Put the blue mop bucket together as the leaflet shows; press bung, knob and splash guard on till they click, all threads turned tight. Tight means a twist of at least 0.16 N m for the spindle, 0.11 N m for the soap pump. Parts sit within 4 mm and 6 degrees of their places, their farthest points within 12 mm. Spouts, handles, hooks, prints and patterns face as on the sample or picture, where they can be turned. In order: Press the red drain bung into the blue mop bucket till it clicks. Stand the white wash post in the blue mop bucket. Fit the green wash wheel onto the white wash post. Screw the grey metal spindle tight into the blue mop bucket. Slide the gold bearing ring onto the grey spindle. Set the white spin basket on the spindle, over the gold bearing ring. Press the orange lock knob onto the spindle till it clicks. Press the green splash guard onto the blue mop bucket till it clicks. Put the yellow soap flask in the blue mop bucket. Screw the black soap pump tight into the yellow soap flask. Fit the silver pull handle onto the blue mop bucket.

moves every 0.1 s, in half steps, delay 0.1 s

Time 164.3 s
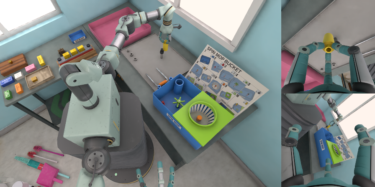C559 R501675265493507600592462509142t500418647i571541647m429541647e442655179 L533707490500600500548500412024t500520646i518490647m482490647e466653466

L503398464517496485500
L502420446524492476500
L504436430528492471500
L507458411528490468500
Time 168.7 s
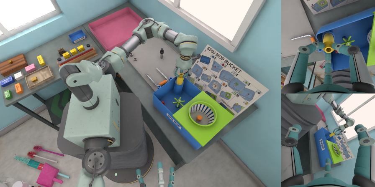C559 R501675265493507600592462509142t500418647i571541647m429541647e442655179 L547695398500600500575500434024t500520646i518490647m482490647e499648448

L496524502
L496534502
L497536500
L499534502
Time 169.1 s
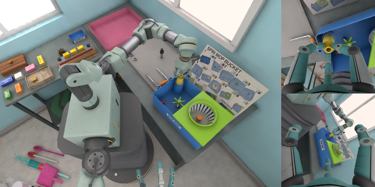C559 R501675265493507600592462509142t500418647i571541647m429541647e442655179 L547699398500600500575500434024t500520646i518490647m482490647e499650448

L499532502
L499526502
L497520500
hold
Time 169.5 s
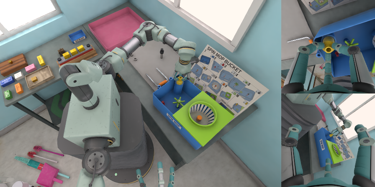C559 R501675265493507600592462509142t500418647i571541647m429541647e442655179 L547705398500600500575500434024t500520646i518490647m482490647e499654449

L496504502
hold
hold
R500498503498500499500
R505504507496498492500
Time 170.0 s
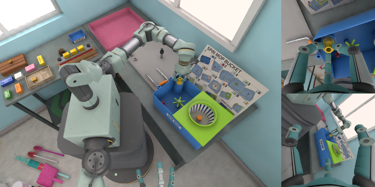C559 R501675265493507600592462509142t500418647i571541647m429541647e442655179 L547706398500600500575500434024t500520646i518490647m482490647e498654449

R516512515492492481500
R533522526486486466500
R552528538477482451500
R568532549473478438500
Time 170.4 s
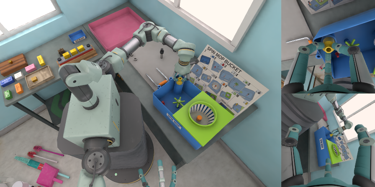C559 R505678268490513599586451516142t500418647i571541647m429541647e451657179 L546706398500600500575500434024t500520646i518490647m482490647e498654449

R579530558471474426500
R589526565472472422500e634506527
R594516569473472421500e632496536
R592504570477474423500e626486541
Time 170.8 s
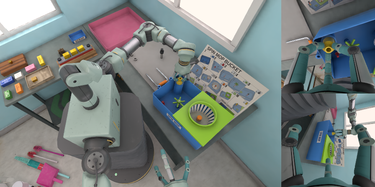C559 R519684277485535592555425537142t500418647i571541647m429541647e473658183 L547706398500600500575500434024t500520646i518490647m482490647e498654449

R582498567480476431500
R565492556485480442500
R546490542489486459500
R524492524
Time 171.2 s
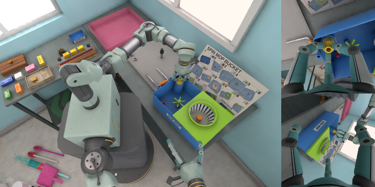C559 R533684288489550586515416552142t500418647i571541647m429541647e488656190 L547706398500600500575500434024t500520646i518490647m482490647e498654449

R509494512497498490500
hold
R497496500
hold
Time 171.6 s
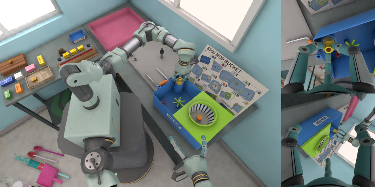C559 R535684290491553585508416553142t500418647i571541647m429541647e490656191 L547706398500600500575500434024t500520646i518490647m482490647e498654449

hold
L499500502t500489495i485508492m515508492
L499498502t500497498i494503496m506503496
Lt500507500i505497499m495497499
L499494502t500511500i509494500m491494500
L497478500t500511501i510493501m490493501
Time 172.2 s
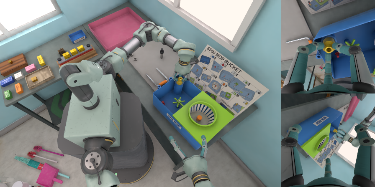C559 R535684290491553585509416553142t500418647i571541647m429541647e490656191 L547706398500600500575500434033t500526646i521488646m479488646e498654449

R497498500 L496460505500498500500t500505501i506496501m494496501
L490454525501486493500t500501500
L484460553501474488500
L475476577504464482500
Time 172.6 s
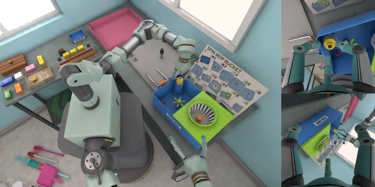C559 R535684290491553585509416553142t500418647i571541647m429541647e490656191 L546700401503600501579498439046t500531647i527484647m473484647e495651451

L473490589504460482500
L471500592504458482500
L471506595504458485500
L473508596504458485500
